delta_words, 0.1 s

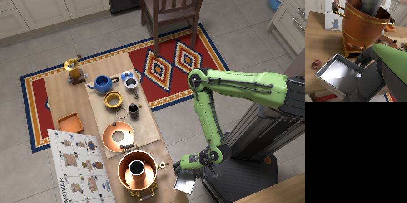R 138 1130 211, 1 97 -25, -98 6 21, 75, tips 15 1 125, 24 92 125, 6 89 125, -10 43 56. Camera 1249, -1 89 45, 100 1 0

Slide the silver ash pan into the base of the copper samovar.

R left 1 down 15 away 17 cw 9 close 15t502537497i499480499m499482498r500500500
